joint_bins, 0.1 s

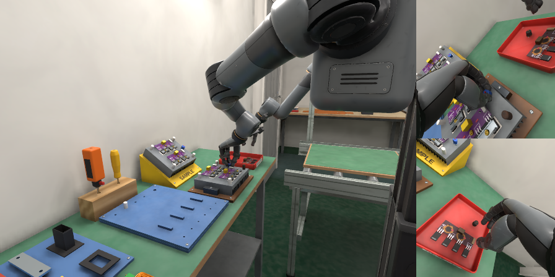R joints 38 90 -90 87 -4 2 101, 509 -484 84, -1 1 -100, 100 8 -1, 31, tips 17 23 124, 26 70 125, 6 71 124, -13 40 66. L joints 70 -6 -88 53 -146 56 -102, 486 -233 55, 2 0 -100, -96 27 -2, 6, tips 15 -35 122, 24 -57 124, 6 -59 124, -14 -42 56. Torso joints 807. Base. Camera 39 665 414, 51 -82 -24, -85 -52 -2

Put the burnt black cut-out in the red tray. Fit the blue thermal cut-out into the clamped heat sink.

127 129 129 129 128 127 128 84 128 128 128 128 128 128 128 128 128 128 128 128 129 130 128 132 128 130 129 0 128 128 128 128 128 128 128 128 128 128 128 128 128 128 128 128
